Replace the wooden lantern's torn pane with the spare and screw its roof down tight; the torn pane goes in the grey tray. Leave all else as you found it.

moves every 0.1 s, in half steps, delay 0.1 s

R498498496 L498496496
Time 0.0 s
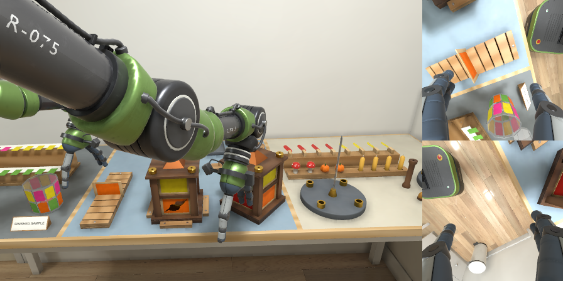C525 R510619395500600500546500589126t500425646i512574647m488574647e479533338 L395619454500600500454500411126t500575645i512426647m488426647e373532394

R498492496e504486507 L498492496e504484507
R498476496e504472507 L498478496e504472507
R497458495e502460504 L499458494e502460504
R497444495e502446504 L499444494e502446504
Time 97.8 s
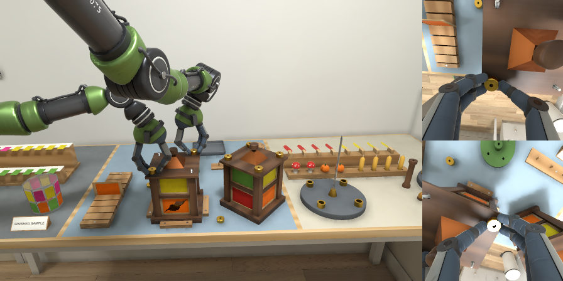C525 R481608468505600502590495543018t500482645i512517647m488518646e462531397 L453608439494600501599506490018t500518645i512483646m488483647e357554411

R497496500500646503500 L500496494497646497500m500497500
R497496500501652502500 L502496493497654497500t500502500
R497498503501654502500 L499496493497656497500i500498500m500497500
R498500501500656500500t500498500i500502500m500501500 L498498494499656498500t500502500i500498500
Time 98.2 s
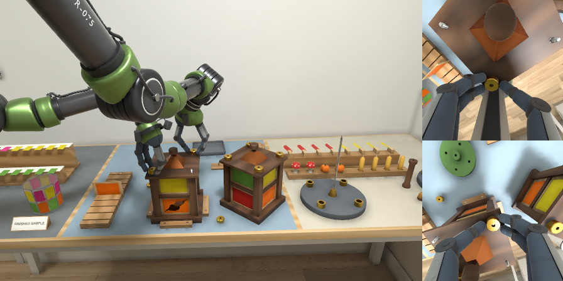C525 R481608468505600497591494458023t500480645i512519647m488520646e459540384 L453608439497600504556506417024t500521645i512480646m488480647e366553415

R500500503502648499500i500503500 L495500497500648500500
R498500501502608499500t500498500m500501500 L495500497500608500500
R498498501503562500500m500501500 L496500498498562501500t500501501i500499500
hold
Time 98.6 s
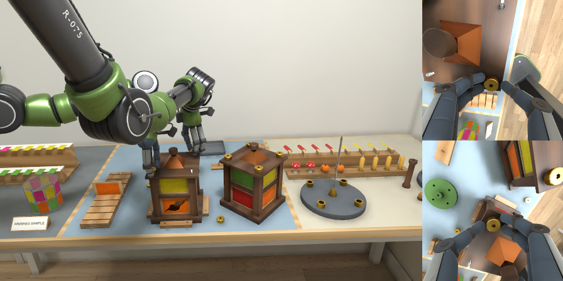C525 R482608469503600495549494413027t500478645i512522647m488521646e455545377 L453608439501600506497506400027t500523645i512479646m488478647e373552418

L499500498
hold
hold
Rt500503501i500495500m500496500 Lt500495500i500504500m500504500
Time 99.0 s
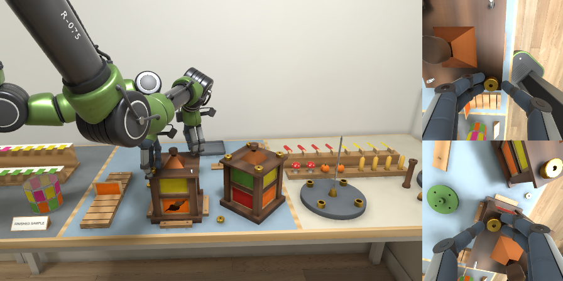C525 R482608469502600495543495410027t500477645i512522647m488522647e454545376 L453608439500600505490505401028t500523646i512478646m488478647e375552419

R497500500502498499500t500504501m500495500 L499498498502498499500t500494500m500505500
R497500500502496499500t500504500i500495500m500495500 L499498498502496499500t500494500i500504500m500505500
R497500500500494500500t500505500i500495500m500495500 L497500500500494500500t500496500i500504500m500505500
R497500500500486500500t500504498i500497499m500497499 L496500498500486500500t500497499i500501500m500502499
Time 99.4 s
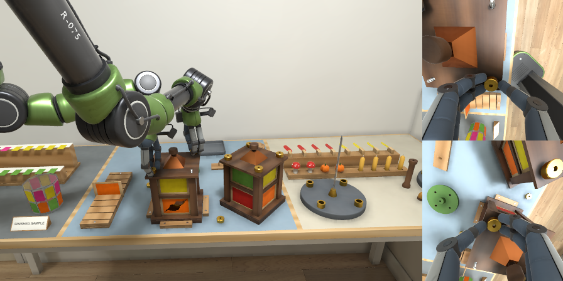C525 R482608469503600496544495410020t500481646i512518647m488518647e454545376 L453608439500600506492506401019t500518646i512482646m488482647e374552419

R497498500501448502500t500510496i500492497m500493497 L497500497499448498500t500493497i500504499m500506498
R497498500501406502500t500515493i500487495m500488495 L500500497499406498500t500488495i500508497m500509496
R496498498501372502500t500516493i500487495m500487495 L500498497499372498500t500488495i500509497m500511496
R495496497501356502500i500486495m500487495 L502498499499356498500t500487495i500510497m500512496
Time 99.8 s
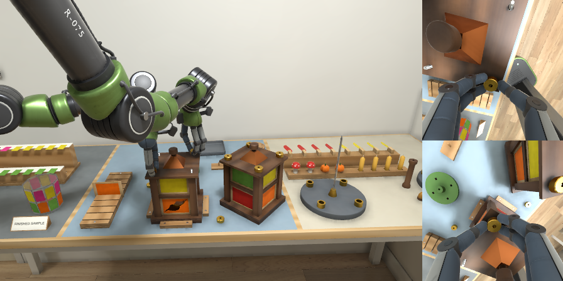C525 R481609469504600496576494435015t500484644i512516646m488517646e457543380 L453609438498600505531506405016t500516645i512483646m488483646e369553417

R495496497500350503500i500487495 L502498499499348498500t500486494i500511496m500513496
R495496497500348503500 L503498500499346498500t500484493i500512496m500513495
R496496495498346501500 L501498502500346497500
R498496494498354501500 L500498503502354499500
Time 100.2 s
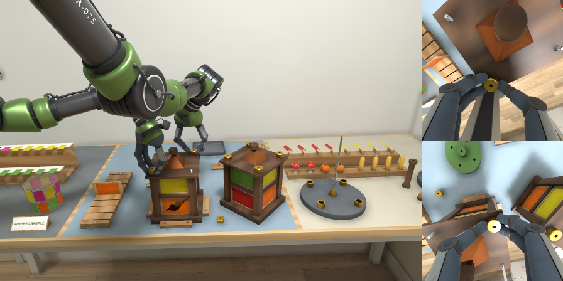C525 R481609468506600500600494500015t500484644i512516646m488516646e461537389 L453609439495600503586506449015t500516645i512483646m488484646e362554413

R499496496498392501500 L498498501500394497500
R499496496 L500498500502438496500
R497496497498472501500 L499498498
L499498498502490499500
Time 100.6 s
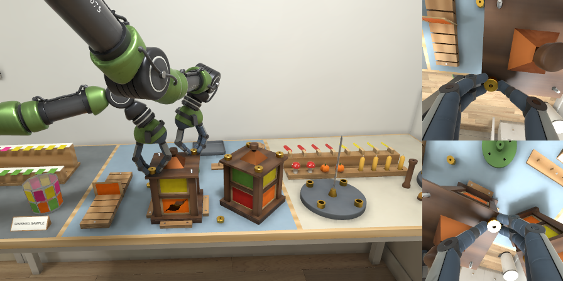C525 R481609468504600503584495554015t500484644i512516646m488516646e462530398 L454609439495600500600505503015t500516645i512484646m488484646e357554411

Lt500489496i500507497m500509497
hold
Rt500512496i500490497m500490497 Lt500492497i500506498m500507498
R497496497500502500500t500504499i500497499m500497499 L499496498500502500500t500497499i500502499m500503499
R499496496500512500500t500499500i500501500m500501500 L499496498500512500500t500501500i500499500m500499500
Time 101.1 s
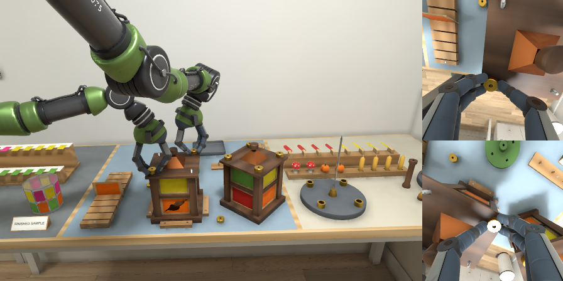C525 R481609468504600503583495555015t500484644i512516646m488517646e462530398 L454609439495600500600505504016t500516645i512483646m488483646e356554411

R497494497500552500500t500498500i500502500m500502500 L499496498500550500500t500502500i500498500m500498500
R497494500500596500500t500497500i500503500m500503500 L500494497499594498500t500503500i500497500m500497500
R496494498500630500500t500497500 L499494496499630498500t500503500i500497500m500497500
R497496500501646502500 L501496492497646497500i500498500
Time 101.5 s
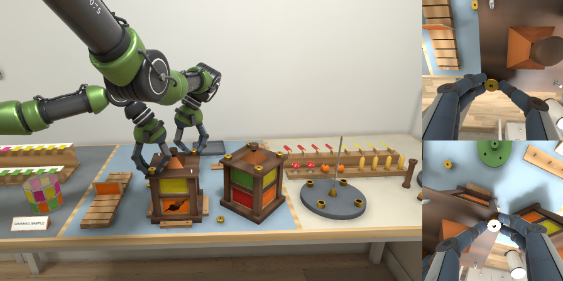C525 R481608468505600502593495536020t500481645i512519647m488519646e462532395 L453608439494600501598506483021t500519645i512481646m488481647e358554411

R497498500501652502500t500498500i500502500 L502496493497652497500
R498498501501654502500t500498500i500502500m500501500 L500498494497654497500t500501500
R498500501501654502500 L497500497499656498500t500502500i500499500m500499500
R498500501502646499500t500498501m500501500 L495500497500648500500
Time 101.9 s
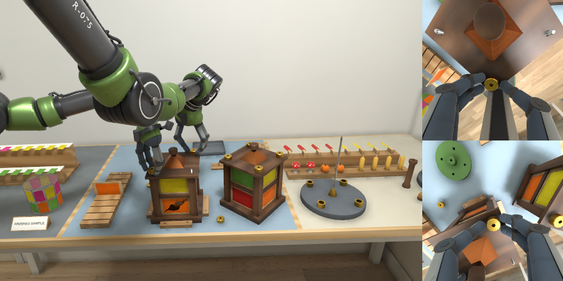C525 R481608468505600497590494458025t500479645i512521647m488521646e459540384 L453608439497600505556506417025t500521645i512479646m488479647e366553415

R498500501503608500500 L495500497500608500500
L496498495498562501500
R498498501503528500500
hold
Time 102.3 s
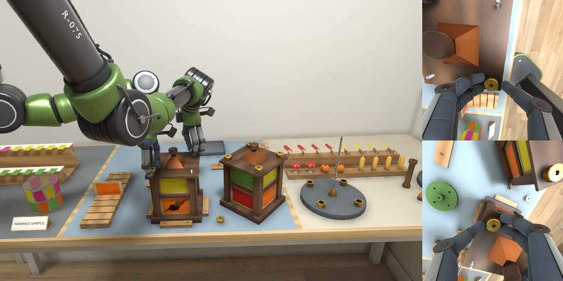C525 R482608469503600495547495412028t500477646i512522647m488522646e455545376 L453608439501600506495506400028t500523645i512478646m488478647e374552418

hold
R499500498500500500500
Rt500505500i500496500m500496500 Lt500496500i500503500m500505500
R497498497500498500500t500506500i500495500m500495500 L499500498500498500500t500495500i500504500
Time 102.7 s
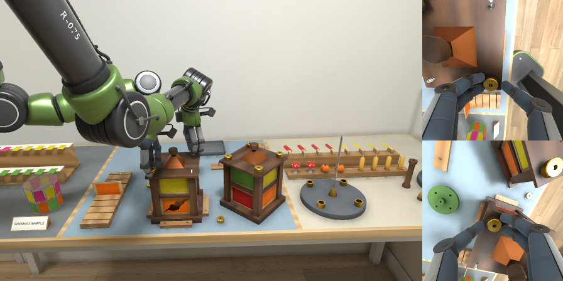C525 R481609469502600495543495410026t500477646i512521647m488521646e454545376 L453608438500600505491505401026t500522645i512479646m488479647e374552419

R500498497500496500500t500506500i500495500 L500500500502496499500m500505500
R499498498500494500500t500504500i500495500m500495500 L497500500500494500500t500496500i500504500m500501500
R499500498500486500500t500505498i500496499m500497499 L497500500500486500500t500497500i500504500
R499500498501448502500t500511495i500492497m500493497 L499500498500448500500t500497499i500501500m500504499
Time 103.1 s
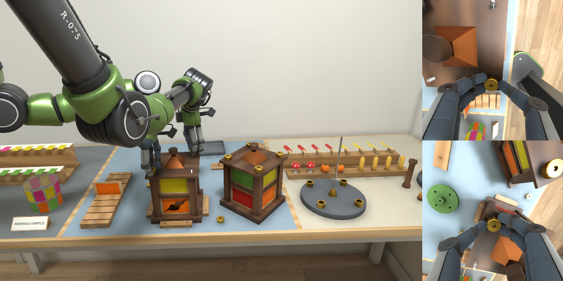C525 R482608469502600495545495411018t500482646i512518647m488518647e454545376 L453608439500600505493505400019t500518646i512482646m488482647e374552419

R497500500501406502500t500517492i500487494m500488495 L500500497499406498500t500492497i500505498m500509497
R496498498501372502500 L500500497499372498500t500486494i500509496m500513495
R495496497501354502500t500517493i500487495m500487496 L502498499499356498500t500484493i500512496m500513495
R496496495500348503500 L502498499499350498500t500484493i500512496m500513495
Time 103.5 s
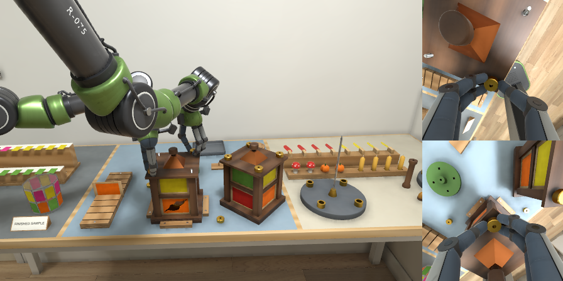C525 R481609469505600497587494450015t500484645i512516646m488516646e458541383 L453609439497600505549505413015t500516645i512483646m488484646e367553416

R496496495500346503500 L503498500500348497500
R498496494500346503500 L501498502500346497500
R499496493498352501500 L500498503502354499500
R500496494498392501500 L500498503500394497500
